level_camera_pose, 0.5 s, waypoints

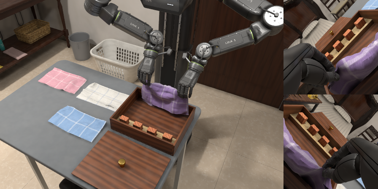R 28 716 890, -4 99 -13, -33 -14 -93, 0, tips 13 32 105, 19 42 106, 3 40 106, -11 39 102, -24 40 92. L 172 716 811, -9 99 -11, 61 14 78, 0, tips 15 -35 105, 16 -48 104, 3 -43 106, -10 -40 102, -23 -41 92. Base. Camera 848, 0 66 75, 100 0 0
R507679473496599487467486407000t500500500i500500500m500500500r500500500l500500500 L543679453491599489561514578000t500500500i500500500m500500500r500500500l500500500 B500500500

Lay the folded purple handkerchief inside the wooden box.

R498696457500600498466498406000t505537477i496477488m502488493l500501500 L534696437498600498561503579000t504462475i501517492m501514493
